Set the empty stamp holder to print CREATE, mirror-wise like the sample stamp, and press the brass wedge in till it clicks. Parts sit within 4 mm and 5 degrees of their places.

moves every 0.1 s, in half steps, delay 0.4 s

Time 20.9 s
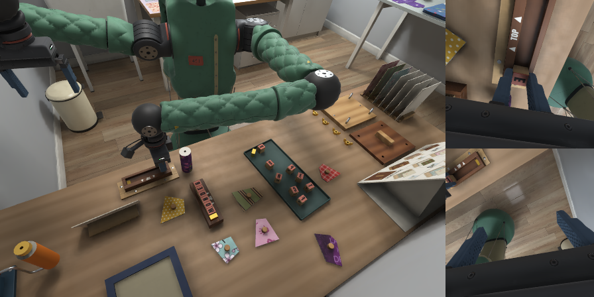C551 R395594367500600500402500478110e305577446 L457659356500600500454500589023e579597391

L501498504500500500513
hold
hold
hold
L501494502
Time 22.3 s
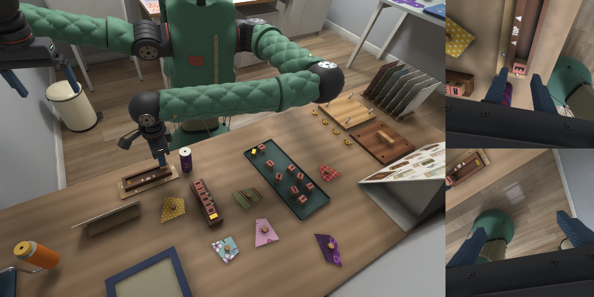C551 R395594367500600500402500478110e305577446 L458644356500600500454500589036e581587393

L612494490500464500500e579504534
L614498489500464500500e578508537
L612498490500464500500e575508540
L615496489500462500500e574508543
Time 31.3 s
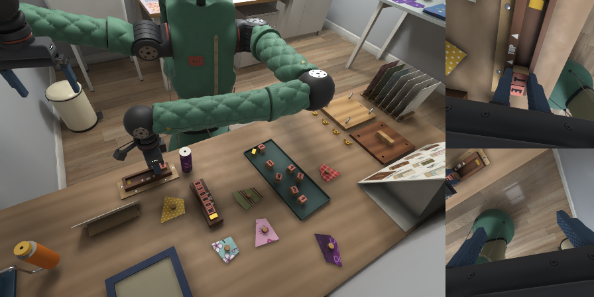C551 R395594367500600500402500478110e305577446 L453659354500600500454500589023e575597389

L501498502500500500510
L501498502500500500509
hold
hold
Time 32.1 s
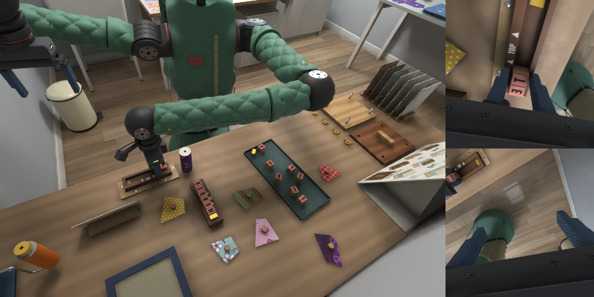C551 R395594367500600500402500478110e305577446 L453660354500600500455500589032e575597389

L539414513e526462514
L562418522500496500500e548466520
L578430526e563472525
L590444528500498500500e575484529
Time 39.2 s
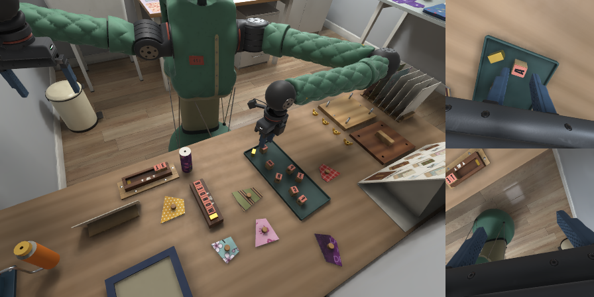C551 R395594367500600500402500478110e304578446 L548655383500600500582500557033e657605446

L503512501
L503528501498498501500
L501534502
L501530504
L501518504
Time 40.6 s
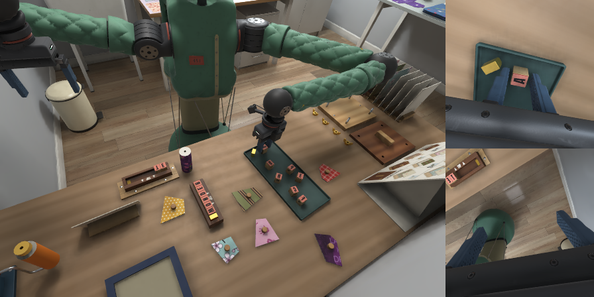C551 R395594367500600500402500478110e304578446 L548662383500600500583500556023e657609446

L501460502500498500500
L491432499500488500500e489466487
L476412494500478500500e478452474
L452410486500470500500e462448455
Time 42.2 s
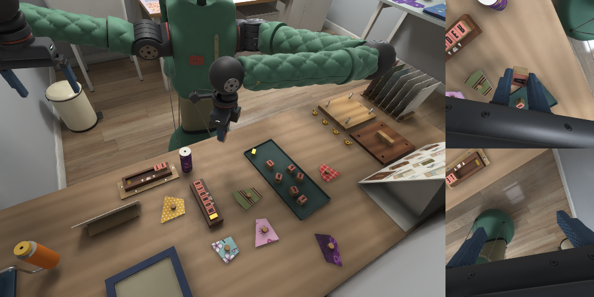C551 R395594367500600500402500478110e304577446 L501631367500600501527498596023e618583412

L398510472509462501500e395504454
L400518471509462501500e398514457
L402528473507462502500e400520461
L407540473506464504500e408532464
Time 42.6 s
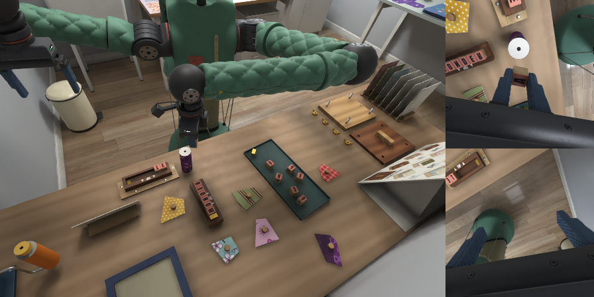C551 R395594367500600500402500478110e304577446 L479632360500600508500492600023e597581401

L416552476506464504500e418542469
L438560483505466502500e435542475
L462560491503474501500
L484550497499486503500
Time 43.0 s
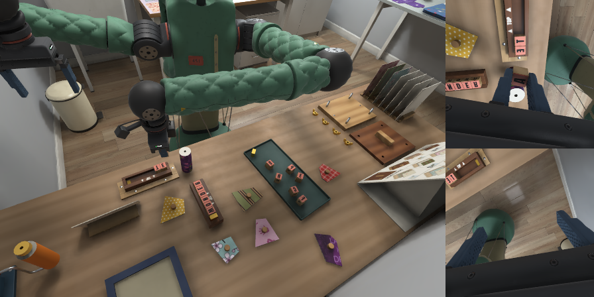C551 R395594367500600500402500478110e305577446 L458638353497599514473486595023e577583393

L496538501
L503520501
L503514501500500500500
hold
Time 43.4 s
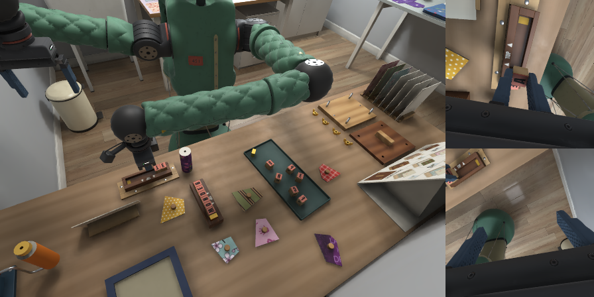C551 R395594367500600500402500478110e305577446 L448651350493598516455483588023e569590389

hold
hold
L501496504
hold
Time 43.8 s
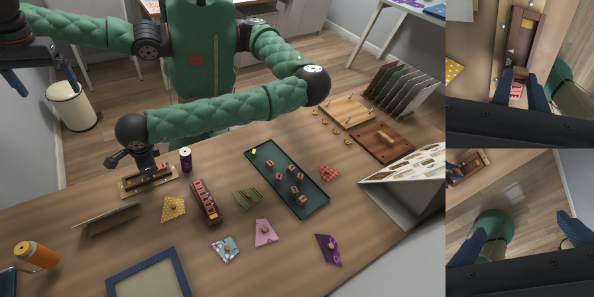C551 R395594367500600500402500478110e304577446 L448655350492599515455483588023e569593389

hold
L503498501
L503502503
L503506503
L503506503
L503504503
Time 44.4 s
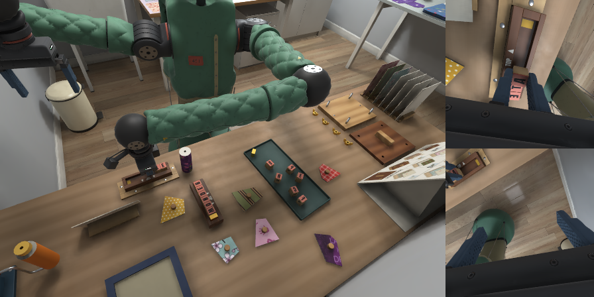C551 R395594367500600500402500478110e305577446 L448655350492599515455483588023e569593389

L504502500496500500500
L504500500490500495500e489490500
L503500503486500492500
L500502506484500491500
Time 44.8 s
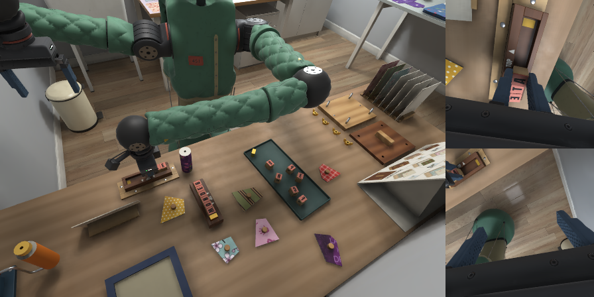C551 R395594367500600500402500478110e305577446 L448657350492599515455483588023e570594389

L500506506482500492500
L502504506485500493500
L505504507
L506504504
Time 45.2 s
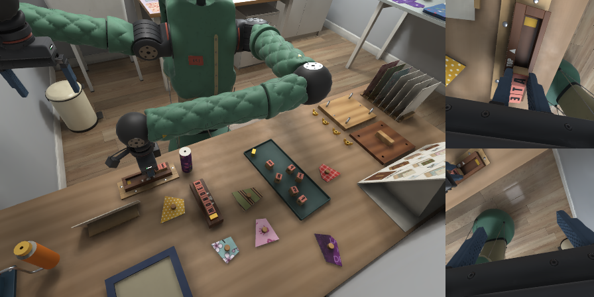C551 R395594367500600500402500478110e304577446 L448658351497600507455493589023e569590390

hold
L503500503
L501498504
hold
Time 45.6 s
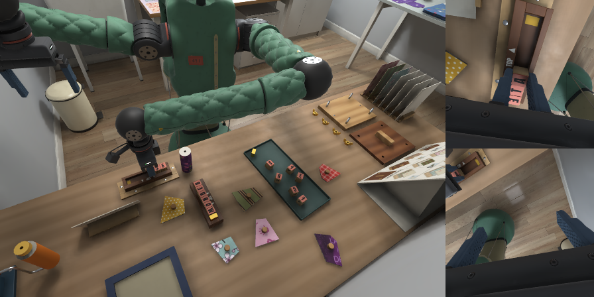C551 R395594367500600500402500478110e305577446 L449659351500600500454500589023e569587390

L501498504500500500513
hold
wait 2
L501490502e489500498
L501474502e487488500
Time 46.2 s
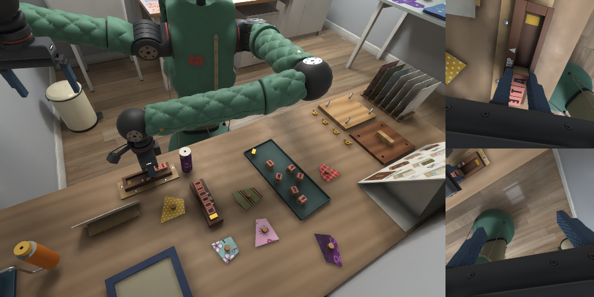C551 R395594367500600500402500478110e305577446 L449659351500600500454500589025e569587390

L510454503500502500500
L529430502500510500500
L552420502500516500500
L575428502500518500500e556480519
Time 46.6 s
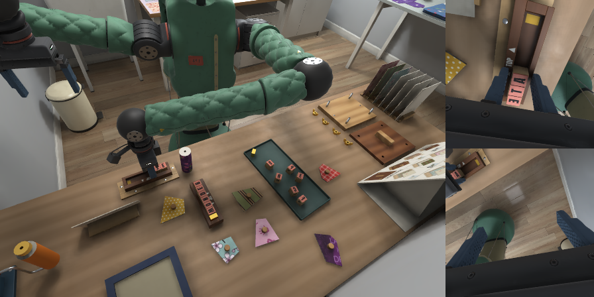C551 R395594367500600500402500478110e305577446 L449659351500600500454500589036e568585390

L591444502500520500500e569484523
L601456501500520500500e578494526
L605466501500520500500e581502527
L608474502500520500500e582506531
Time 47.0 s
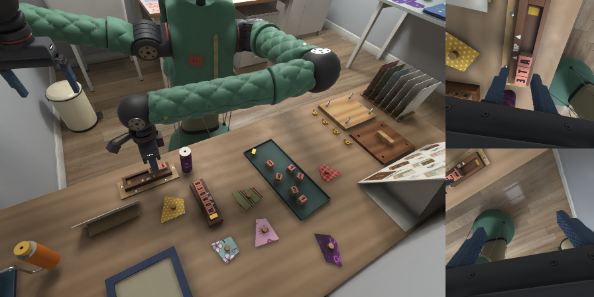C551 R395594367500600500402500478110e305577446 L456645352500600500462500592036e578579394

L610480502500520500500
L610488502500520500500
L610494502502520499500e575518536
L608496502501518497500e572518537
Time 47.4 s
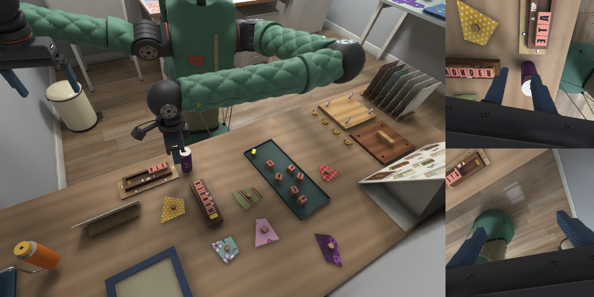C551 R395594367500600500402500478110e304577446 L478637351500600500476500597036e597577402

L608496502499518498500e570518540
L610498502500520500500e572522544
L608498502500520500500e568524545
L611498501500520500500e565522548
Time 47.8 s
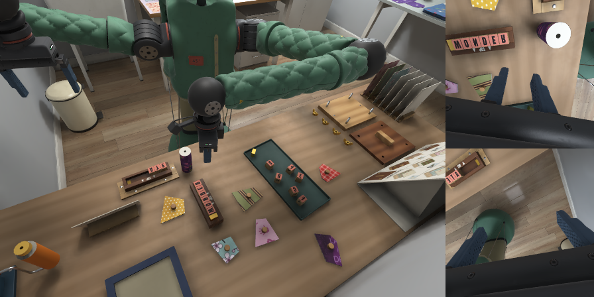C551 R395594367500600500402500478110e304577446 L501635351500600500491500600036e616580411

L610498502500520500500e564520551
L608502502500520500500e559524548
L608508502499520498500e554524548
L610514502499520498500
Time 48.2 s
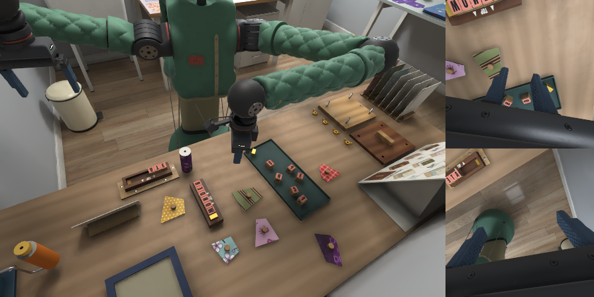C551 R395594367500600500402500478110e304578446 L524635352500600500505500600036e632584423

L606520503500518500500
L606532503500520500500
L599542501500520500500e540534543
L586554502500518500500e534532539
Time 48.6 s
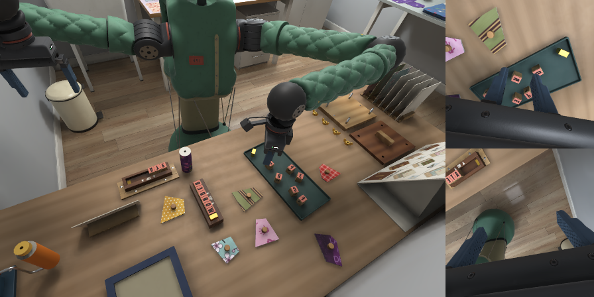C551 R395594367500600500402500478110e304578446 L547636352500600500520501598036e645589435

L569560502499516498500
L539552502499514498500
L518534502
L503516503500504500500
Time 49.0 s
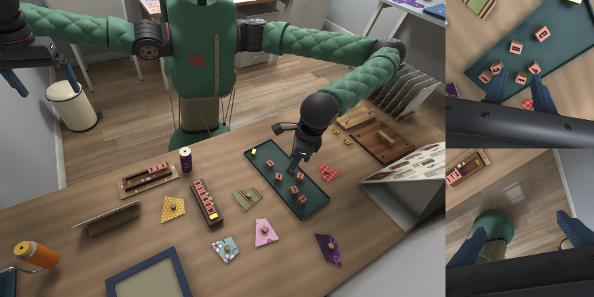C551 R395594367500600500402500478110e304578446 L569644352499600500534500594036e655596446

hold
hold
hold
hold
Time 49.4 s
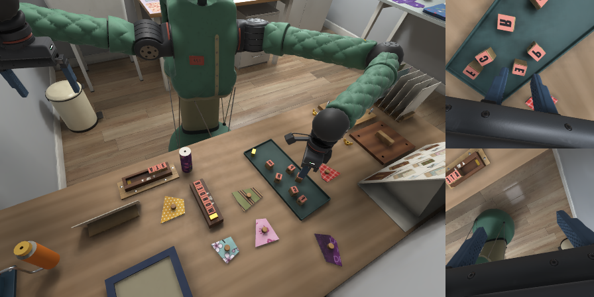C551 R395594367500600500402500478110e304578446 L576654352500600500541500591036e658600449

L503512501
L503526501
L503534501
L501530502
L501518504e494508489
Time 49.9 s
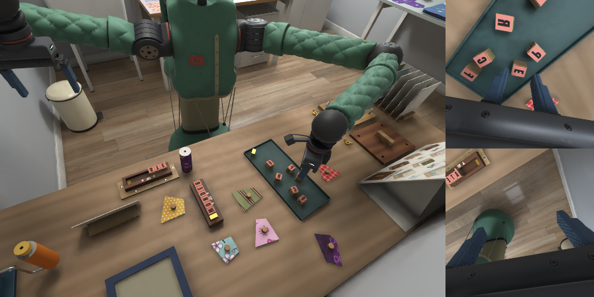C551 R395594367500600500402500478110e304578446 L576655352500600500542500591036e658601449

Le495498493
L501496502
hold
L501498502500502500484
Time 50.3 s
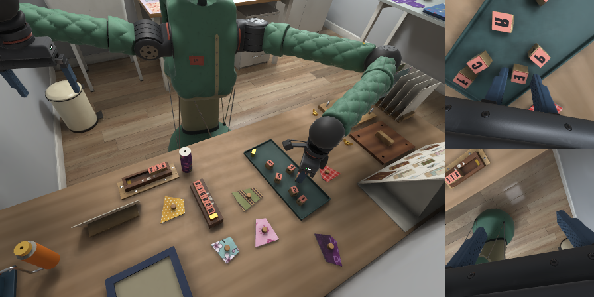C551 R395594367500600500402500478110e304578446 L576662352500600500542500591036e658603449

hold
L501498502500500500500
hold
L501494502
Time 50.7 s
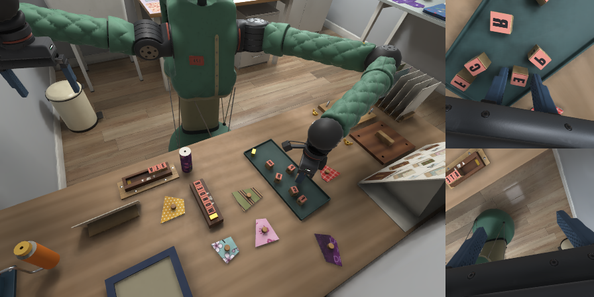C551 R395594367500600500402500478110e304578446 L576662352500600500542500591036e658603449

L503480501
L501460502500498500495
L488432502500494500500
L471412502500490500500e482464479
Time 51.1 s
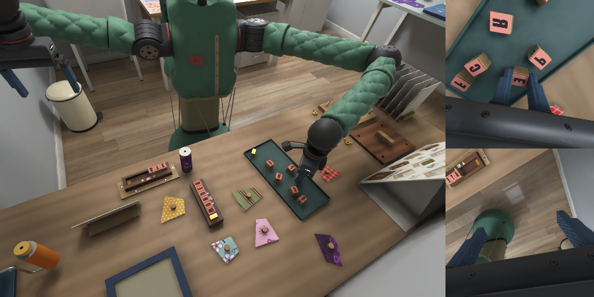C551 R395594367500600500402500478110e304578446 L576662352500600500542500591023e658603448

L444416500500484500500e469462463
L421430500500480500500e458462450
L404448500500480500500e450468442
L399460499500480500500e445472438
